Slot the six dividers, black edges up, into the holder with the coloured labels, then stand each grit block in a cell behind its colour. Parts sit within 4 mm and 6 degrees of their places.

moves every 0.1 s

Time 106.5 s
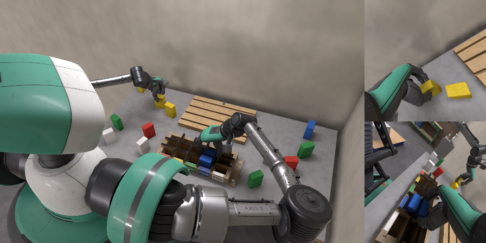C547 R508702396499600500409499542042t515517624i524574625m506574625r490542556l478542551e551640308 L457703479501600499469500405025t515474624i524434625m506433625r490460566l479461560e370644422

R500494500t500499500i500503500m500503500 Lt500497500i500505500m500504500
R499487500t500498500i500503500m500503500 Lt500501500i500501500m500505500
R500482500t500494500i500506500m500506500r500500503l500498503 Lt500498500i500502500m500501500
R503480500500501500500i500506500m500506500r500499503l500499503 Lt501492498i499503499m500501499r500500498l500500498
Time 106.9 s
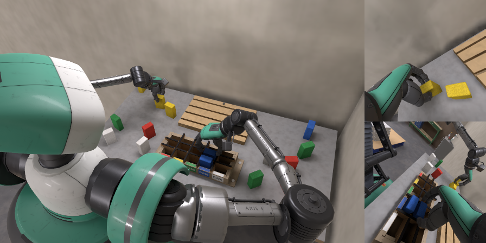C547 R508698396499600500409499542049t515514624i524578625m506579625r490542556l478542551e551639308 L457703479501600500469500405023t515474624i524436626m506436625r490460566l479461560e370644422

R512485503501505500500r500498507l501497504 Lt501487497i499506498m500503498r500500497l501500497
R524492507501511500500l501499505 Lt501487497m500505498
R539498511502519499500l500500503 L500496500t501487497i499508498m500506498r500500497l501499497
R552500515502525498500r500500502l500500503 L500489500r500500497
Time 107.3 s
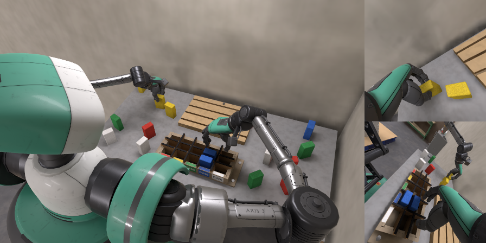C547 R518694399499600502416498555057t515511624i524583625m506583625r490540563l478540557e552636305 L457703479501600499469500405020t515472624i524437625m506436625r490460563l479461557e370644422

R559500517503528497500r500500502 L500475500l501500498
R562500519503529497500 L500461499r500500497l500500498e496483504
R563500519503530496500r500500502l501500501 L502455493e495480504
R563499519502531496500l501500501 L505459483500501500500r500499497l500500498
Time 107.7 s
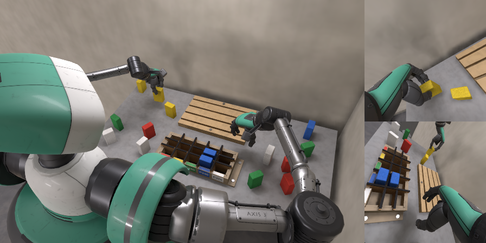C547 R543694406505600504445499583057t515510624i524583625m506583625r490540565l478539558e552635302 L457689478501600500469500405020t515472624i524437626m507436625r490460560l479460554e368638423

R563499519502530495500 L510471470
R563500520502530495500e500500512 L515484456500502501500r500499498l500499498
R563500520501530495500e500499518 L519495446499502501500
R563499520501530495500 L520499441499503500500
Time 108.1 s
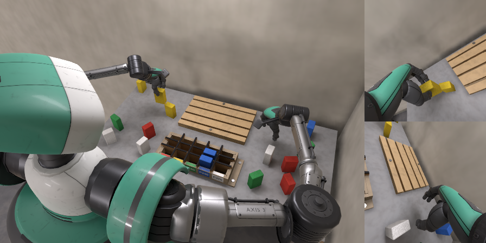C547 R566694412511599503479499598057t515510624i524583625m506583625r490540566l479539559e552635307 L461681464501600500467501406020t515472624i524437626m507436625r490459558l479460552e368636424

R563499521500530495500 L520501439499503500500r500499499l500499499
R563500521500530495500 L520500439499503500500e517505501
R561501520499529495500 L520501439e522503502
R557503519499528495500 L520501440500502500500r499499499
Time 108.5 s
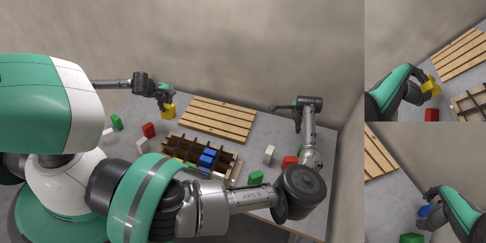C547 R595694421516599495526500597057t515510624i524583625m506583625r490540566l479539559e550636321 L470681436501600500463500407020t515472624i524437626m507436625r490458557l478459551e374638424

R545506516499522495500 L520503439500503501500
R530509511499515496500 L520505439499503500500
R517508506499508497500 L519507442499503500500e536509495
L517508447e535508494
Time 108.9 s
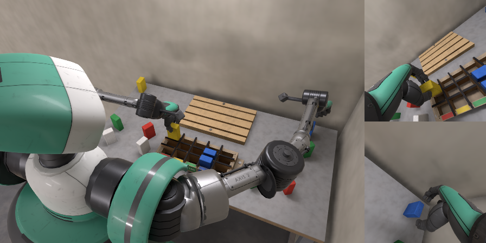C547 R609697425518598490548501588057t515510624i524583625m506583625r490540566l479539559e544637338 L477684412501600499460500409020t515472624i524437626m507436625r490458556l478458551e387642423

R501500501500501499500 L513506458500502500500
L509504471
L505502485
hold
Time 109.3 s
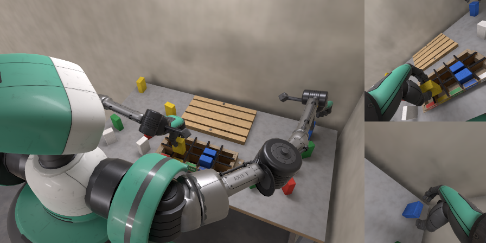C547 R610697425519598489549500587057t515510624i524583625m506583625r490540566l479539559e544637338 L481685398501600500458500409020t515472624i524437626m507436625r490458556l478458551e397644421

hold
hold
hold
R500501500t500502500i500499500m500499500 L499503499
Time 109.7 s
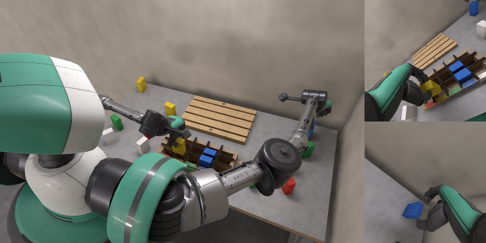C547 R609697425519598489549500587057t515510624i524583625m506583625r490540566l479539559e544637338 L481686398501600499458500409020t515472624i524437626m507436625r490458556l478458551e397645421

R500503499t500507500i500496500m500497500r500500499 L499507499
R499506499500499500500t500502500i500499500m500499500r501500500 L499513500500499499500
R500509499t500506500i500497500m500497500r500500499 L500517501
R500511500t500498500i500500501m500499500r500500501 L500524500500500500500
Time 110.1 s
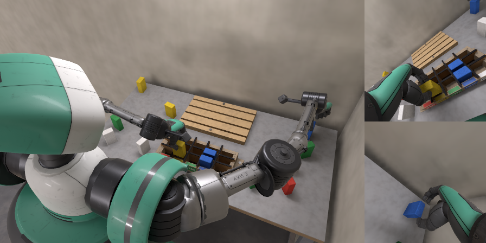C547 R609700425519598489548500588051t515514624i524581625m506581625r490540566l479539559e544638339 L481690398502600499459500409020t515472624i524437626m507436625r490458556l478458551e396647420

R500511500 L500529500e498509497
R500508499i500501500 L499526500e498507497
R499505500t500499500 L499517500e499505498
L500508499
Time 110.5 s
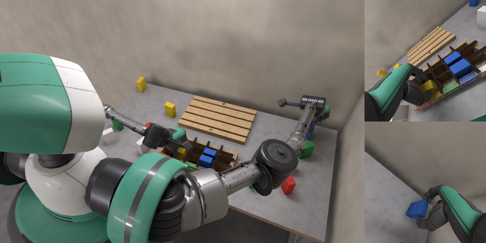C547 R609703425519598489548500588052t515513624i524581626m506580625r490540566l479539559e543640340 L481700398502600499458500409020t515472624i524437626m507436625r490458556l478458551e395650419

hold
hold
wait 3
R500500500t500505500i500495500m500495500 L500500500t501494499i500504499m500503499
R500501500 L500499500t501500500i500501500m500501500
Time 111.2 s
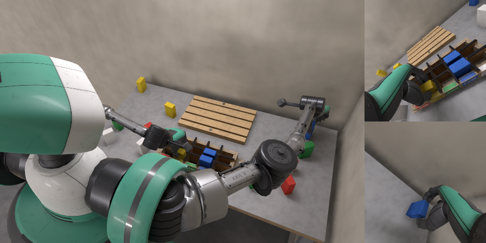C547 R609704425519598489548500588051t515514624i524580625m506579625r490540566l479539559e543640340 L481701398502600499459500409020t515472624i524437626m507436625r490458556l478458551e395650419

R500501500t500505500i500495500 Lt500501500i500499500m500499500
Rt500504500i500495500m500495500 L500497500t500501500i500498500m500498500
Rt500499500i500495500 L500491500t500501500i500497500m500497500
Rt500501500i500499500m501500500 L499483501t500502500i500497500m500497500
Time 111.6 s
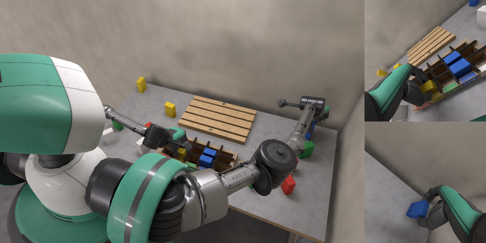C547 R609704425519598490548500588042t515517625i524574626m506574625r490540566l479539559e543640340 L481699398502600499459500409025t515474624i524435626m507434625r490458556l478458551e395650419

Rt501507499i500499499m500499499r500500499 L498481503t500508500i500490500m500492500r500500503l500500502
R500499499t501513498i499498499m500498499r500500497l500500497 L496483508t500513500i500486500m500487500r500501504l500501503
R498492499500499500500t501514498i499495499m500495499 L490490522t500514500i500485500m500486500r501503504l501503504
R494483499500497500500i499494499r500500497l501500497 L484496536t500509500r500501505l501502505e470489508
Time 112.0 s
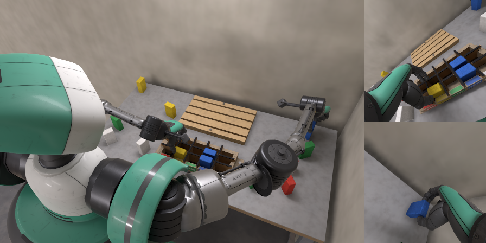C547 R609703424519598489547500588041t515519624i524575625m506575625r490540564l479539557e543640339 L479693402502600499458500409049t515485625i524421626m507421625r490459560l478460554e392647421

R483468497500492500500i500492499m500493498r500500497l501501498 L477499549l500500503e460488507
R470457492500486500500r500500497l501501498 L473499557r500500504l500500503e455487505
R457454488500480500500r500500497l500500498 L471499561r500500502e455488502
R448460486500475500500t501513498r500500497l500500498 L470500560500499500500r500500502l501500502e459489499
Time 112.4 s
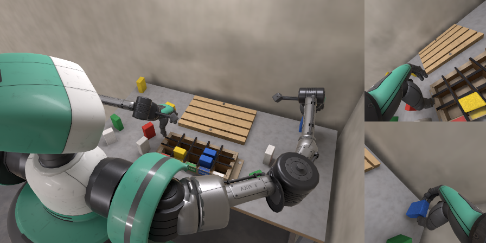C547 R601690423521598493535500594040t515519624i524574625m506574625r490540561l479540555e550635324 L471693422502600499458500409057t515490625i524417626m507417625r490460564l478461558e375642423

R441472485500472501500 L471500560r500500502e464490497
R438484484499470501500r500501497l500501498 L471499561l501500501e469490496
R436494484499469501500 L471500562e474491496
R436497485499469502500 L471500561
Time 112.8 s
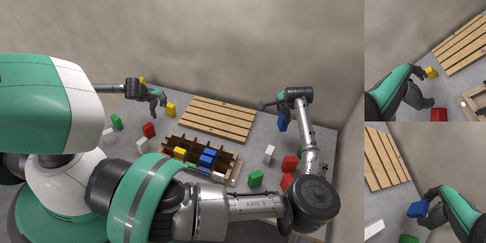C547 R578680417523597501496500600040t515519624i524574625m507574625r490540558l479541552e553632309 L460693447501600499459499409057t515490625i524417626m507417625r490460566l479461559e361638422

R437500485499469502500r500501499l500501499 L472499561
R437500485500469501500 L472499561
R437501485500469501500e500497489 L471500561
R437500485500469501500r499501499e500497494 L471500560
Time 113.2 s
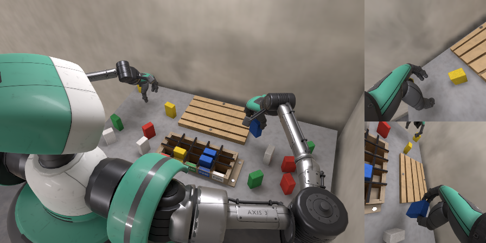C547 R549680411520597511450500587040t515519624i524574625m507574625r490541557l478542551e553631302 L448693475501600499459499409057t515490625i524417626m507417625r490460566l479461559e357636421

R437501485499469501500e500499499 L472499560
R438503485499469501500 L472500560
R442504486499471501500 L473501557501499501500
R449504488500475501500 L477504551
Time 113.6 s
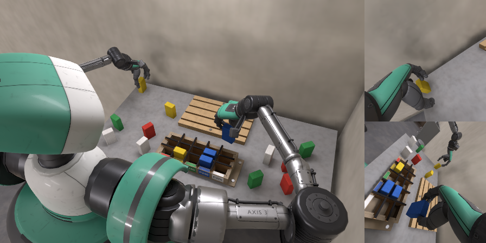C547 R526680406515597517422501562040t515519624i524574625m507574625r490542556l478542551e553631303 L438693497502600498459499409057t515490625i524417626m507417625r490460566l479461559e361636422

R463504491500481501500 L484508538
R477502494500488501500 L490510524
R489501497 L496507510
R496500499500498501500 L499503502
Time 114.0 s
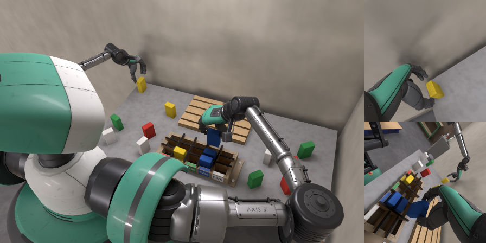C547 R513682404510597520409500542040t515519624i524574625m507574625r490542556l478542551e552633305 L431696512501600499460499408057t515490625i524417626m507417625r490460566l479461559e369637424

hold
hold
R500504500499500500500 L501501500t500497500i500501500m500502500
R499508500499499500500 L501503500i500500499m500501500
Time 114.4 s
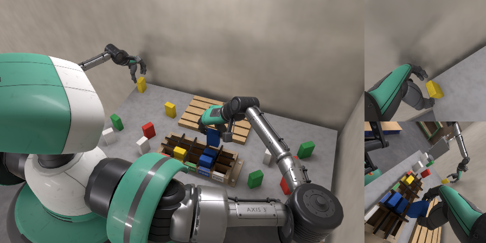C547 R512682403509597520409500542040t515519624i524574625m507574625r490542556l478542551e552633305 L431696512501600499460500408057t515490625i524417626m507417625r490460566l479461559e369637424

R499514500 L501507500t501493499i499502499m500504499r500500498l500500499
R500516500 L501510499t500499500i500500499m500501500r499500500l500500501
R500518500 L501511499t500495500i500503500m500503500r500500499l500500499
R500519500 L500511499t500502500i500501500m500499500r500500501l500500501
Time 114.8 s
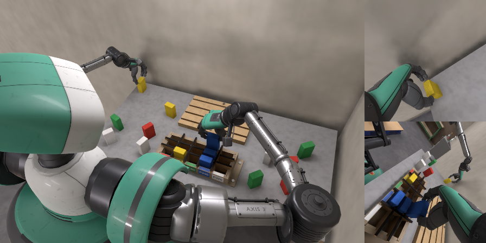C547 R512689403509598519409500541040t515519624i524574625m507574625r490542556l478542551e552635306 L432700512501600499460500408051t515485624i524418625m507420625r490460566l479461559e370639423

R500524500 L500508500t500502500
R500528500 L500505500m500499500
R500525500
R500517499
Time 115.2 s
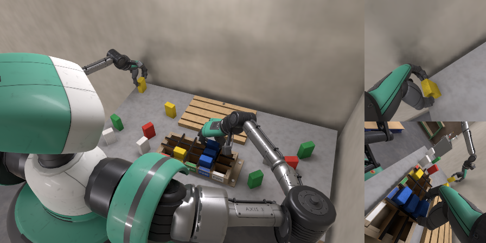C547 R512699404509598519409500541040t515519624i524574625m507574625r490542556l478542551e551638307 L432703512501600499460500408052t515487624i523419625m507419625r490460566l479461560e370640423

R500508499
hold
hold
L500500500
Rt501510498i499495499m499495499r500501500 Lt500497500i500503500m500502500
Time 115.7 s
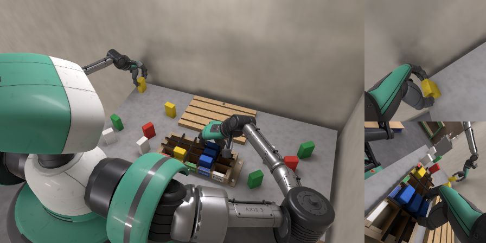C547 R512701403509598520409500541040t515519624i524574625m507574625r490542556l478542551e551639307 L432703512501600499460500408052t515487624i523419625m507420625r490460566l479461560e370640423

R500499500t500503500i500498500m500498500 L500501500t500495500i500505500m500505500
Rt500499500i500501500m500501500r500499500 Lt500495500
R500498500t500499500r500499500 Lt500495500i500505500m500505500
R500497500t500499500i500502500m500502500 Lt500496500i500504500m500505500
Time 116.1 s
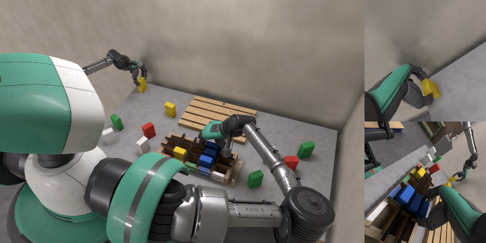C547 R512701403509598520409500541044t515517624i524576625m506576625r490541556l478542551e551639307 L432703512501600499460500408043t515482624i523425625m507424625r490460566l479461560e370640423

R500491500t500498500i500503500m500503500 Lt500501500i500501500m499500500
R500485500t500495500i500505500m500505500r500500501l500499501 Lt500496499m500501499r500500499l500500499
R501481500t500496500i500504500m500504500r500500502l500500503e502492500 L500500499t501490499i500503500m500503499r500500497l500500497
R504481500500502500500t500498500r500499506l501498505e502491498 L500499499t501486498i500505500m500505499l501500497
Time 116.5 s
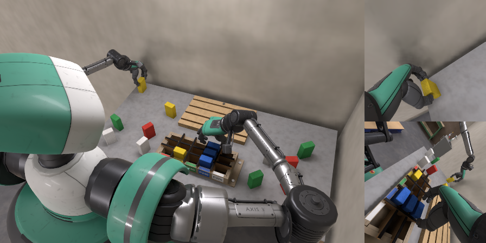C547 R512695404509598520409500541052t515513625i524580625m506580625r490541558l478541553e552637306 L432703512501600499460500408041t515481624i524425625m507425625r490460564l478461558e370640423

R515487499501505499500r500499504l500499503e502491492 L501492498499501500500i499506499m500506499r500500497
R528495499502508499500l501497504 L503482494499503500500t500488498i499508499m500508499r500500497l501499497e492490501
R544500499502513499500r500500502 L509467483500507500500t500488498e481484500
R555500499503516498500l501499503 L516455471500512499500r500500497
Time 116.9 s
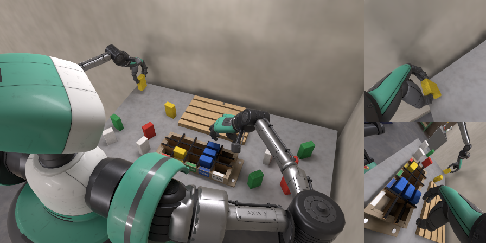C547 R526693403513597520416500553052t515513625i524580625m506580625r490540562l479538557e552634302 L434694507501600499454500411040t515481624i523425625m507425625r490460561l479460555e366637424

R561499498504518497500r500500502 L522453459500518499500t501487498r500500497l500500498
R562500498504519497500r500500502 L526459451500522500500
R563500498503519497500r500500502l500501501 L530473445500524500500m499507498r500499497l500499498
R563500499503519497500r500500502 L532486442499526500500
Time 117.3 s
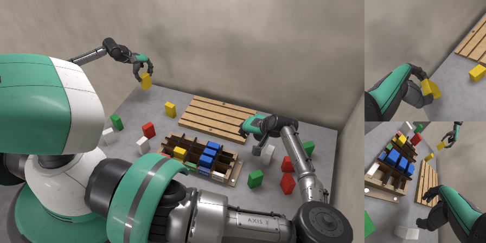C547 R552693402522595520432500574052t515513625i524580625m506580625r490540565l479539559e552631295 L444680486501600500429500429040t515481624i523426625m506426625r490459558l479459553e357632422

R563501500503519496500 L532495441499526500500e492499497
R563502500502519496500 L532498441499526500500r500499499l500499498e497498499
R563504499502519496500 L532499440499526500500
R562506499502518496500 L532500440499527500500
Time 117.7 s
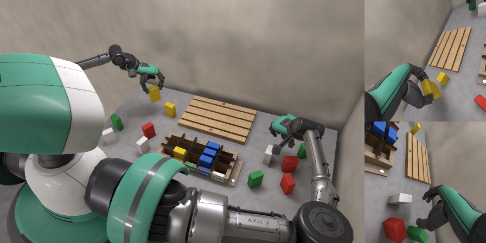C547 R578694401532594516455500589052t515513625i524580625m506580625r490540566l478539559e552631294 L457679462500600499409500459040t515481624i523426625m506426625r490458557l478458551e355632421

R558508500502517496500 L532500440499527500500r499499499
R550508501502515496500 L532500441499526500500
R536506501501511496500 L533500441499526500500
R522503500500507498500 L532500441499526500500e523503506
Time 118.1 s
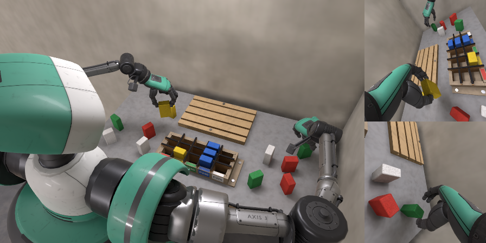C547 R597697401538592510472501596052t515513625i524580625m506580625r490540566l478539559e552634299 L469679438499600499400499496040t515481624i523426625m506426625r490458556l478458551e361634423

R510500500 L531501441499526500500
R502500500500501499500 L531501441499525500500
L529503444499524500500
L526504451500522500500
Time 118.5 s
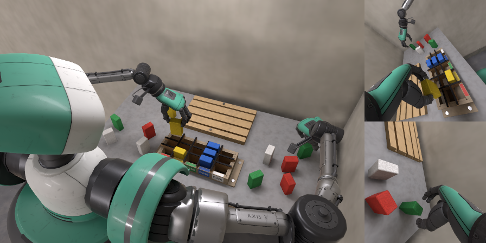C547 R598697400539592510474501597052t515513625i524580625m506581625r490540566l478539559e552634300 L479680417499600499404499527040t515481624i523426625m506426625r490458556l478458551e373636425

L519504464500516500500
L512502477499510500500
L505501489
hold
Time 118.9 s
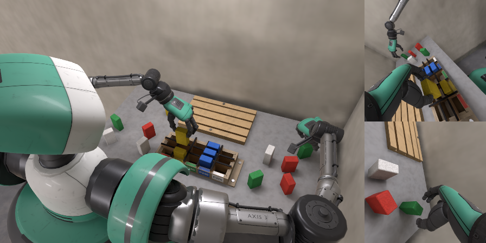C547 R599697400539592510474501597052t515513625i524580625m506581625r490540566l478539559e552634300 L485681405498600499409499542040t515481624i523426625m506426625r490458556l478458551e381638424

L500500500500500499500
hold
hold
R501501500t500503500i499497500m500497500 L500503500500500499500
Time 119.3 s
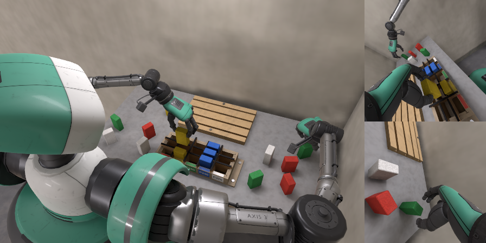C547 R598697400539592510474501597052t515513625i524580625m506580625r490540566l478539559e552634300 L485681406499600499409499543040t515481624i523426625m506426625r490458556l478458551e381638424

R501503500501499500500t500505500i499495500m500492500 L500508500499500498500
R500506500t500505500m500495500e500499501 L499514501e497504499
R500509499t500505500i500495500m500495500 L499517501
R501510499t500504500i500495500m500496500 L500519500
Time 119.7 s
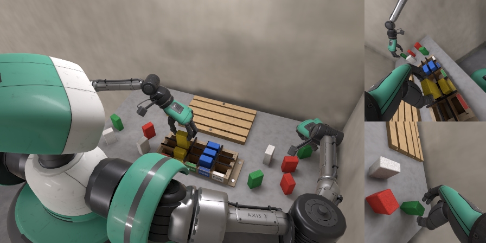C547 R599700400539591511473500596041t515519625i523575625m506574625r490540566l478539559e552634300 L485687406501600498410501543040t515481624i523426625m506426625r490458556l478458551e380640424

R500512499500500501500t500504500 L500520500
R500509500t500501500i501500500m500499500 L500525500
R500505500t500506499i500498500m500498500r500500499l501500499 L499529500
Rt500501500i500499500m500499500r500500501l501500500 L499525499501500500500
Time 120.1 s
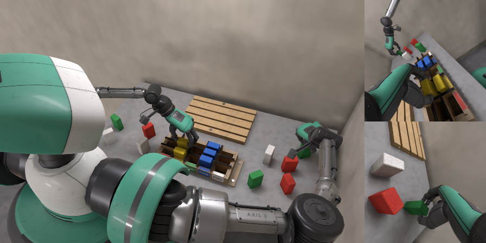C547 R599704400538592511473500596033t515523624i524572625m506571625r490540565l479539559e552635301 L485698406500600498409501542040t515481624i523426625m506426625r490458556l478458551e380645423

Rt500506499i499497500m500497500r500500499l500500499 L500517500
Rt500499500i500499500m500501500r500500501l500500501 L500508500
Rm500501500
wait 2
R500501500t500502500i500498500m500498500 Lt500490498i500505499m500505499r500499500
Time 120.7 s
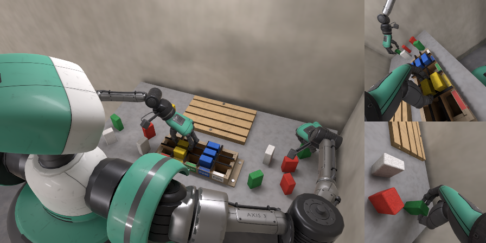C547 R599703400538592511473500596032t515523624i524570625m506571625r490540566l479539560e552635301 L485701406501600499409501542040t515481624i523426625m506426625r490458556l478458551e380647422

Rt500504500i500496500m500495500 L500500500t500497500i500502500m500502500r500499500
Ri500496500 L500499499t500501500i500499500m500499500r500501500
Rt500504500i500496500m500495500 L500498500t500501500m500499500r500501500
Rt500503500i500496500m500495500 L500492500t500501500i500498500m500498500
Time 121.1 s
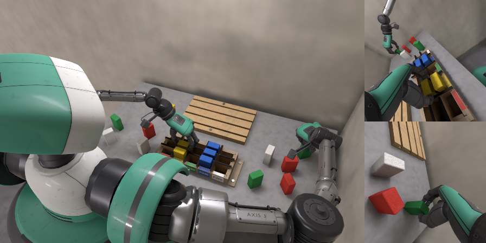C547 R599704400538592511473500596025t515526624i524566625m506566625r490540566l479539560e552636301 L485701406501600499409501542043t515483625i523425626m506425626r490458556l478458551e380647422

Rt500503500i500495500m500495500 L500485500t500502500i500497500m500497500
Rt500501500i500499500m500499500 L499481502t500506500i500494500m500494500r500500501l500501501
Rt500506499i500499499m500499499r500500499l500500499 L498482506500501500500t500506500i500494500m500494500r500502503l501503503
Rt501512497i499497499m500497498r500500497l500500497 L495488516500502500500r500501506l500501504
